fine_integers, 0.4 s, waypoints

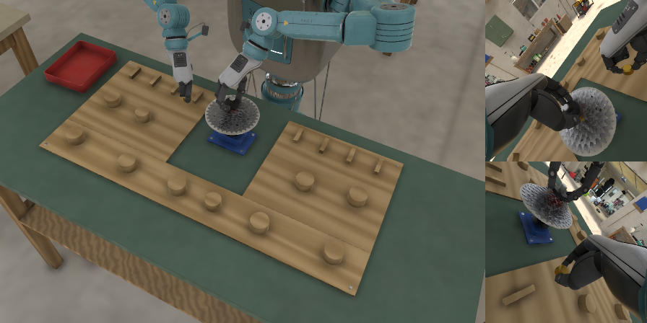R 507 -25 73, 0 0 -100, 70 71 0, 9, tips 15 30 124, 15 63 125, 7 45 63. L 500 138 147, 2 0 -100, -99 16 -2, 33, tips 17 -23 124, 24 -70 125, 6 -71 124. Base. Camera 1160 662 960, -50 -36 -79, -61 79 2
50665,-2546,7272,11943,29008,18,850,1468,3035,12420,1521,6306,12493,664,4465,6269,50002,13780,14683,-20229,23785,-162,3256,1662,-2338,12423,2356,-7047,12517,613,-7141,12440,0,0,0

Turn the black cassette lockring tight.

50701,-2555,7244,11947,29010,6,0,1768,4835,11820,1781,4587,11917,663,4470,6264,50052,13785,14689,-11897,28971,-306,1770,1660,-4185,11924,2314,-6211,12321,619,-6764,12267,-1,15,-1
